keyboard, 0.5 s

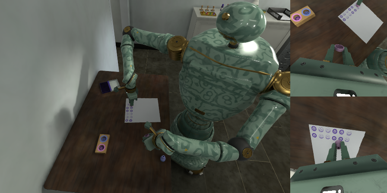R -70 756 638, 0 100 -2, -38 1 93, 14. L 33 706 369, -35 79 51, 82 0 57, 26. Base. Camera 816, 2 73 68, 100 -3 0

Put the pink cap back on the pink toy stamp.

R> d29 r49 s100 k22 q19 l10 x14 L> x26
